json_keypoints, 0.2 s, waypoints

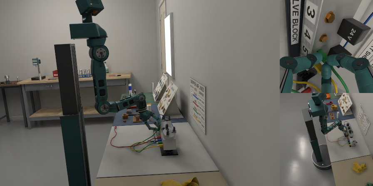R 441 18 76, 68 -34 -65, 59 -29 76, 9, tips 0 -17 152, 9 5 149, -9 5 149. Base. Camera 158 -1512 646, 10 97 -20, 99 -12 -6
{"arm": {"points": [359.9, 59.2, 154.8, 432.3, 22.6, 65.3, 449.4, 14.2, 87.2], "thumb": [0.0, -17.3, 152.4], "index": [8.9, 5.2, 149.0], "middle": [-9.4, 5.4, 149.3]}, "base": [0.0, 0.0, 0.000]}

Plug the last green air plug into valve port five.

{"arm": {"points": [358.8, 60.0, 157.4, 428.5, 24.9, 64.0, 451.9, 13.3, 94.5], "thumb": [0.0, -17.2, 152.4], "index": [17.9, 10.2, 153.1], "middle": [-17.4, 10.4, 153.3]}}
